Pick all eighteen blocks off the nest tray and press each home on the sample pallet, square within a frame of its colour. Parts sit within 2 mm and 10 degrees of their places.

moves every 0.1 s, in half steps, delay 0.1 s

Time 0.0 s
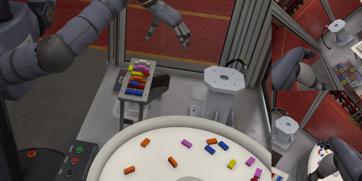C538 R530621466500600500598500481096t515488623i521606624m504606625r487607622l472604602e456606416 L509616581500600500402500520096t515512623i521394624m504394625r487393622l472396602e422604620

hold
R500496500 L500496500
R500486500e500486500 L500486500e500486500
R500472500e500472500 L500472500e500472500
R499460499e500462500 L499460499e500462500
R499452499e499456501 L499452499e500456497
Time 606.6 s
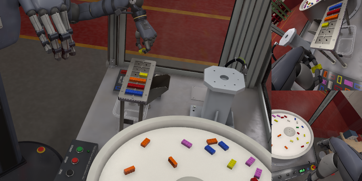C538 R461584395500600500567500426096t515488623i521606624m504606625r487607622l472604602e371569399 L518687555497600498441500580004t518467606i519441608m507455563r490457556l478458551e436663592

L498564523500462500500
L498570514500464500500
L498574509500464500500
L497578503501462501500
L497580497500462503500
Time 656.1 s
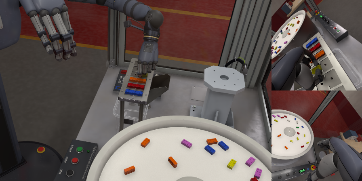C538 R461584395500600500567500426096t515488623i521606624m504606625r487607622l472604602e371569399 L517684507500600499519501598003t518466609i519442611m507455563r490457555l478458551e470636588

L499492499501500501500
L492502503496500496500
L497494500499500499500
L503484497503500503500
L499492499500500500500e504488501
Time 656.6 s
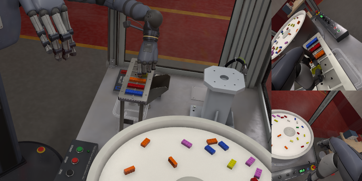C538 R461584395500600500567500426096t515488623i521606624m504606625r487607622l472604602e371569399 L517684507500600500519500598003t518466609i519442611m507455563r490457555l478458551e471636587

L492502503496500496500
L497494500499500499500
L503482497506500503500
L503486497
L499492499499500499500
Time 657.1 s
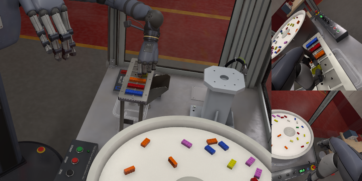C538 R461584395500600500567500426096t515488623i521606624m504606625r487607622l472604602e371569399 L517684507499600501519499598003t519466609i519442611m507455563r490457555l478458551e472634587

hold
hold
hold
hold
Le494524495
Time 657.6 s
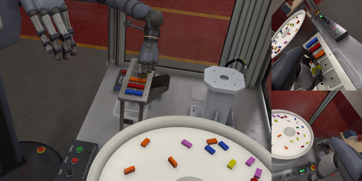C538 R461584395500600500567500426096t515488623i521606624m504606625r487607622l472604602e371569399 L517684507499600500519500598003t519466609i519442611m507455563r490457555l478458551e471634587

Le486552485
Le483564477
Le483564471
Le484562467
Le488552468
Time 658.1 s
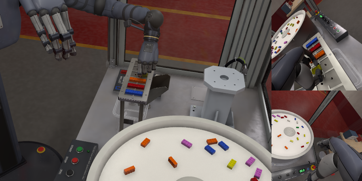C538 R461584395500600500567500426096t515488623i521606624m504606625r487607622l472604602e371568399 L517684507499600500519500598003t519466609i519442611m507455563r490457555l478458551e468647583

hold
hold
hold
L493500502497500497500
L492504503
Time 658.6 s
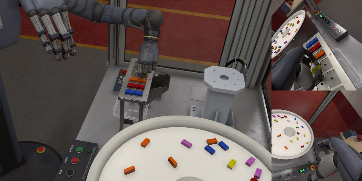C538 R461584395500600500567500426096t515488623i521606624m504606625r487607622l472604602e371569399 L517684507500600500519500598003t519466609i519442611m507455563r490457555l478458551e466653579

L497494500501500501500
L503484497506500505500
L497494500501500501500
L492502503496500496500
L497494500499500499500
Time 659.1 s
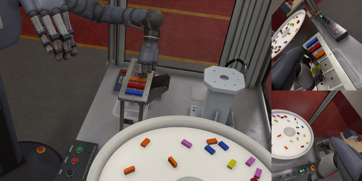C538 R461584395500600500567500426096t515488623i521606624m504606625r487607622l472604602e371569399 L517684507500600500519500598003t518466609i519442611m507455563r490457555l478458551e466653579

L503484497504502504500
L497494500501502501500
L492502503496500496500
L497494500499498499500
L503484497504500504500
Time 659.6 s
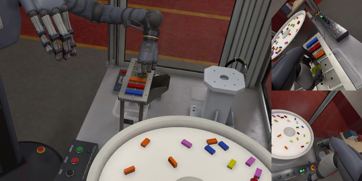C538 R461584395500600500567500426096t515488623i521606624m504606625r487607622l472604602e371569399 L517684507501600499519501598003t518466609i519442611m507455563r490457555l478458551e466654579

L497494500501500501500
L492504503496500496500
L497494500499500499500
L503484497504500504500
L497494500501500501500
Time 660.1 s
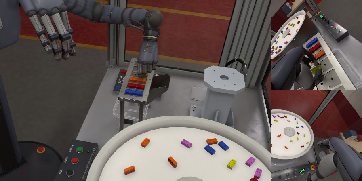C538 R461584395500600500567500426096t515488623i521606624m504606625r487607622l472604602e371569399 L517684507499600500519500598003t518466609i519442611m507455563r490457555l478458551e466654579

L492504503496500496500
L497494500499500499500
L503484497504500504500
L497494500501500501500
L492504503496500496500
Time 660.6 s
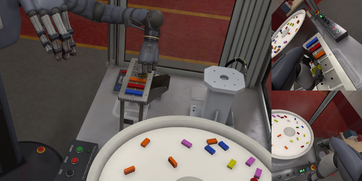C538 R461584395500600500567500426096t515488623i521606624m504606625r487607622l472604602e371569399 L517684507498600501519499598003t519466609i519442611m507455563r490457555l478458551e467653579

L497494500500500497500
L503484497504502504500
L497494500501502501500
L492504503496500496500
L497494500499500499500
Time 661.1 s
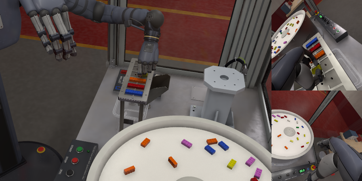C538 R461584395500600500567500426096t515488623i521606624m504606625r487607622l472604602e371569399 L517684507499600500519500598003t518466609i519442611m507455563r490457555l478458551e467653579

L503484497504500504500
L497494500501500501500
L492504503496500496500
L497494500499500499500
L503484497504500504500
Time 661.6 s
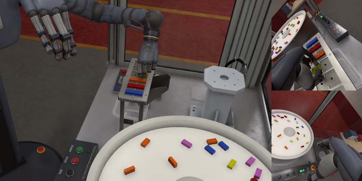C538 R461584395500600500567500426096t515488623i521606624m504606625r487607622l472604602e371569399 L517684507500600499519501598003t518466609i519442611m507455563r490457555l478458551e466653579

L497494500501500501500
L492504503494500495500
L497494500499500499500
L503484497504500504500
L499494499501500501500
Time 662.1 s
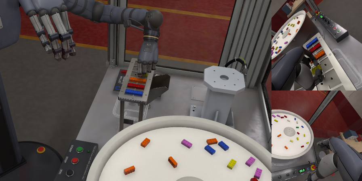C538 R461584395500600500567500426096t515488623i521606624m504606625r487607622l472604602e371569399 L517684507499600500519500598003t518466609i519442611m507455563r490457555l478458551e466653579

L490504502496500496500
L497494500500500497500
L503484497504500504500
L499494499501500501500
L492504503496500496500
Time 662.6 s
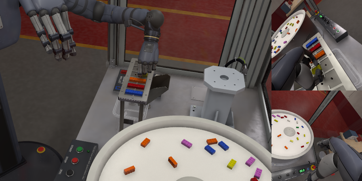C538 R461584395500600500567500426096t515488623i521606624m504606625r487607622l472604602e371569399 L517684507498600501519499598003t519467609i519442611m507455563r490457555l478458551e467653579

L497494500499500499500
L503484497504500504500
L499494499501500501500
L492504503494500495500
L497494500499500499500
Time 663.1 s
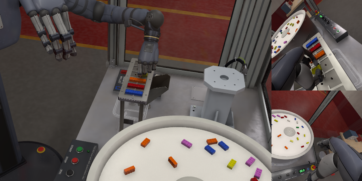C538 R461584395500600500567500426096t515488623i521606624m504606625r487607622l472604602e371569399 L517684507499600500519500598003t518466609i519442611m507455563r490457555l478458551e467653579

L503484497504500504500
L499494499501500501500
L490504502496500496500
L497494500499500499500
L503484497504502504500
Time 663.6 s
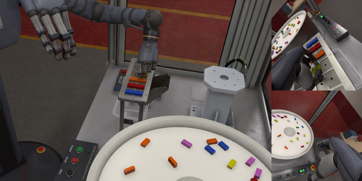C538 R461584395500600500567500426096t515488623i521606624m504606625r487607622l472604602e371569399 L517684507500600499518501598003t518466609i519442611m507455563r490457555l478458551e466653580

L499494499501502501500
L490504502496500496500
L497494500499500499500
L503486497504500504500
L499494499501500501500
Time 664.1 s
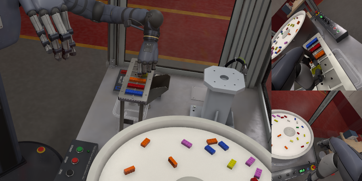C538 R461584395500600500567500426096t515488623i521606624m504606625r487607622l472604602e371569399 L517684507499600500519500598003t518466609i519442611m507455563r490457555l478458551e466653579

L490504502495500493500
L497494500499500499500
L503486497504500504500
L499494499501500501500
L492504503496500496500
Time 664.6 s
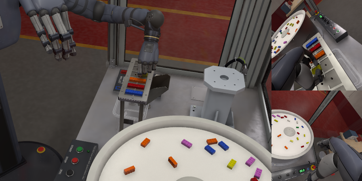C538 R461584395500600500567500426096t515488623i521606624m504606625r487607622l472604602e371569399 L517684507498600501519499598003t518467609i519442611m507455563r490457555l478458551e467652579

L497494500499500499500
L503486497504500504500
L499494499501500501500e504490504
L490504502496500496500
L497494500499500499500
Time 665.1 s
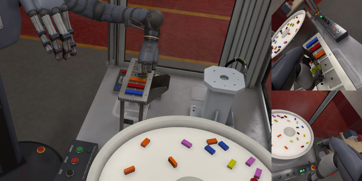C538 R461584395500600500567500426096t515488623i521606624m504606625r487607622l472604602e371569399 L517684507499600500519500598003t518466609i519442611m507455563r490457555l478458551e467652580

L503486497504500504500
L499494499501500501500
L492504503496500496500
L497494500499500499500
L503486497504500504500
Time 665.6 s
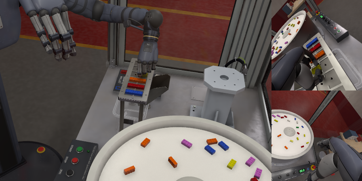C538 R461584395500600500567500426096t515488623i521606624m504606625r487607622l472604602e371569399 L517684507500600499519501598003t518466609i519441611m507455563r490457555l478458551e466652580

L499494499501500501500
L490504502497500495500
L497494500499500499500
L504484496503502505500
L503486497
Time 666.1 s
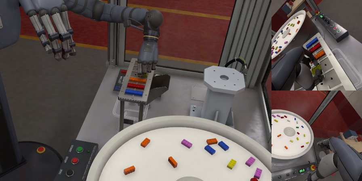C538 R461584395500600500567500426096t515488623i521606624m504606625r487607622l472604602e371569399 L517684507499600500519500598003t518467609i519442611m507455563r490457555l478458551e466652580

L499492499500500497500
L497492500
hold
L500492500499500499500
hold
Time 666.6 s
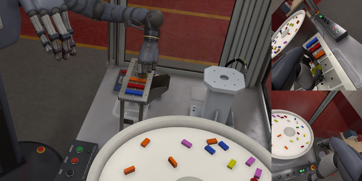C538 R461584395500600500567500426096t515488623i521606624m504606625r487607622l472604602e371569399 L517684507499600501519499598003t518466609i519442611m507455563r490457555l478458551e467651580

hold
L494500500497500497500
L492504500
L497494497501500501500
L503486494505500507500
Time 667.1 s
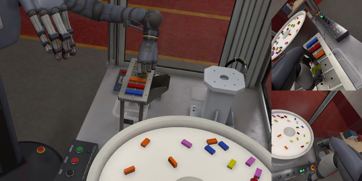C538 R461584395500600500567500426096t515488623i521606624m504606625r487607622l472604602e371569399 L517684507501600499519501598003t518466609i519442611m507455563r490457555l478458551e466652580

L497494497501500501500
L492504500495500493500
L496494499499500499500
L503486494505500507500
L497494497501500501500
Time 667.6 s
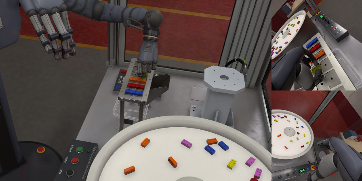C538 R461584395500600500567500426096t515488623i521606624m504606625r487607622l472604602e371569399 L517684507499600500519500598003t518467609i519442611m507455563r490457555l478458551e466652580

L492504500495500493500
L496494499499500499500
L503486494505500507500
L497494497500500503500
L492504500495500493500e485502514
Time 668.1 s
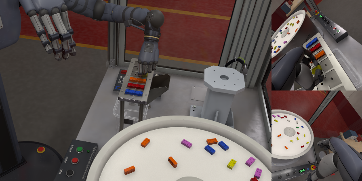C538 R461584395500600500567500426096t515488623i521606624m504606625r487607622l472604602e371569399 L517684507497600501519499598003t518467609i519442611m507455563r490457555l478458551e468651580

L496494499500500497500
L503486494505502507500
L497494497500502503500
L492504500495500493500
L496496499500500497500
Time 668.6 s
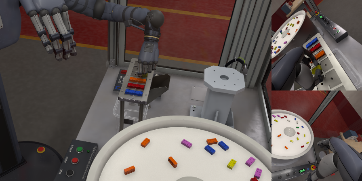C538 R461584395500600500567500426096t515488623i521606624m504606625r487607622l472604602e371569399 L517684507499600499519501598003t518467609i519442611m507455563r490457555l478458551e467650580

L503486494505500507500
L497494497500500503500
L492504500495500493500
L496496499500500497500
L503486494505500507500
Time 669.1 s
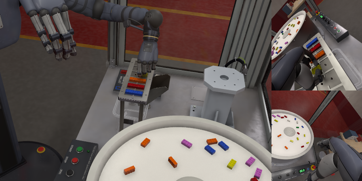C538 R461584395500600500567500426096t515488623i521606624m504606625r487607622l472604602e371568399 L517684507501600499519501598003t518467609i519442611m507455563r490457555l478458551e466651581

L497494497500500503500
L492504500495500493500
L496496499500500497500
L503486494505500507500
L497494497500500503500
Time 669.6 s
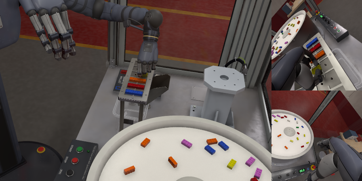C538 R461584395500600500567500426096t515488623i521606624m504606625r487607622l472604602e371568399 L517684507499600500519500598003t518467609i519442611m507455563r490457555l478458551e467651581

L492504500495500493500
L496496499500500497500
L503486494505502507500
L497496497502502504500
L492504500495500493500
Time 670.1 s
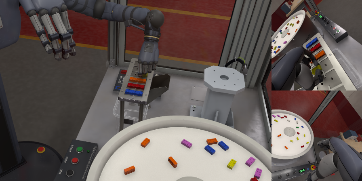C538 R461584395500600500567500426096t515488623i521606624m504606625r487607622l472604602e371569399 L517684507497600501520500598003t519467609i519442611m507455563r490457555l478458551e468650580

L496496499500500497500
L503486494505500507500e521482495
L497494497500500503500
L492504500495500493500
L496496499499500499500
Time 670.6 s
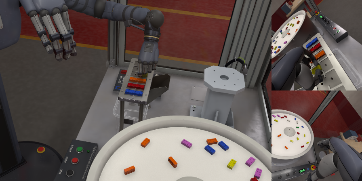C538 R461584395500600500567500426096t515488623i521606624m504606625r487607622l472604602e371569399 L517684507499600499519501598003t518467609i519442610m507455563r490457555l478458551e468649581

L501486496505500507500
L497494497501500501500
L492502500495500493500
L496494499499500499500
L501486496505500507500
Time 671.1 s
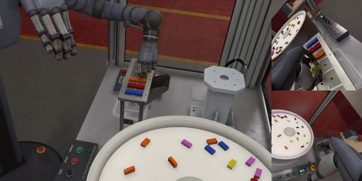C538 R461584395500600500567500426096t515488623i521606624m504606625r487607622l472604602e371569399 L517684507501600499519501598003t518467609i519442611m507455563r490457555l478458551e467650582

L497494497501500501500
L490502499495500493500
L496494499499500499500
L501486496505500507500
L497494497503500503500
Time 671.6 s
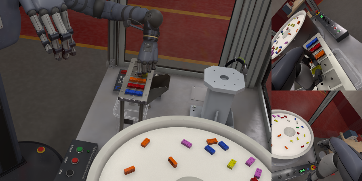C538 R461584395500600500567500426096t515488623i521606624m504606625r487607622l472604602e371569399 L517684507499600500519500598003t518467609i519442611m507455563r490457555l478458551e467649582

L490500499495500493500
L496494499499500499500e500492506
L501486496505502507500
L496494496501502501500
L490500499495500493500
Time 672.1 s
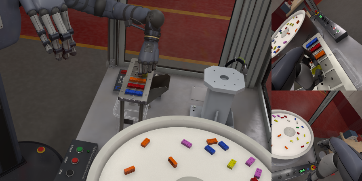C538 R461584395500600500567500426096t515488623i521606624m504606625r487607622l472604602e371569399 L517684507497600502519499598003t518467609i519442610m507455563r490457555l478458551e469647582

L494494497499500499500
L501486496505500507500
L496492496501500501500
L489498501495500493500
L494492497499500499500
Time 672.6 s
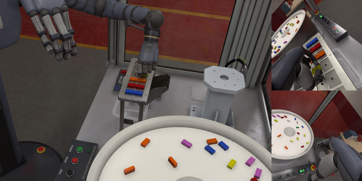C538 R461584395500600500567500426096t515488623i521606624m504606625r487607622l472604602e371569399 L517684507499600500519500598003t518467609i519442610m507455563r490457555l478458551e468647582

L501486496505500507500e518480495
L494492497501500501500e506488503
L489498501495500493500e488500513
L494492497499502499500
L500486494503502505500
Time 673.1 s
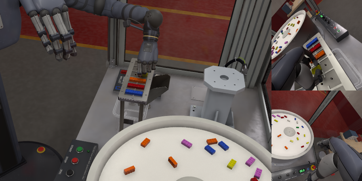C538 R461584395500600500567500426096t515488623i521606624m504606625r487607622l472604602e371569399 L517684507501600499519500598003t518467609i519442610m507455563r490457555l478458551e468647584

L494492497501500501500
L489496501495500493500
L494492497499500499500
L498486496505500507500
L494492497501500501500
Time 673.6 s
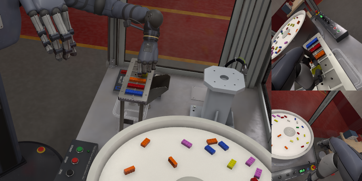C538 R461584395500600500567500426096t515488623i521606624m504606625r487607622l472604602e371569399 L517684507499600501519500598003t518467609i519442611m507455563r490457555l478458551e468646583

L489496501495500493500e488498513
L494492497499500499500
L498486496505502507500
L494492497501502501500
L489496501495500493500
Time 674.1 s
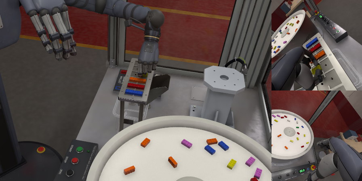C538 R461584395500600500567500426096t515488623i521606624m504606625r487607622l472604602e371569399 L517684507497600502519499598003t518467609i519442611m507455563r490457555l478458551e469644583

L494492497499500499500
L501486496503500508500e519482493
L501488496502500504500
L499492499498500496500
hold
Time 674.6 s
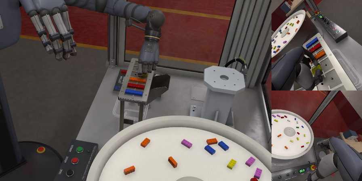C538 R461584395500600500567500426096t515488623i521606624m504606625r487607622l472604602e371569399 L517684507497600501519499598003t518467609i519442610m507455563r490457555l478458551e470643584

hold
hold
L493498499498500496500
L490500499497500495500
L496494496500500503500
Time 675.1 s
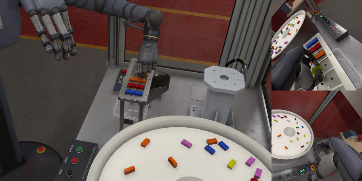C538 R461584395500600500567500426096t515488623i521606624m504606625r487607622l472604602e371569399 L517684507501600499519500598003t518467609i519442610m507455563r490457555l478458551e469644585

L503486494505500510500
L496492496501500501500
L490500499497500492500e487500515
L494494497499500499500e500490506
L500486494505502507500
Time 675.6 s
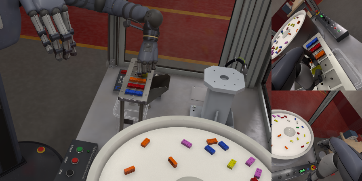C538 R461584395500600500567500426096t515488623i521606624m504606625r487607622l472604602e371569399 L517684507501600499519500598003t518467609i519442610m507455563r490457555l478458551e468643585

L496492496501502501500
L490498499495500493500
L494492497499500499500
L500486494503500505500e517482493
L496492496501500501500t504475482i505522482e506486503
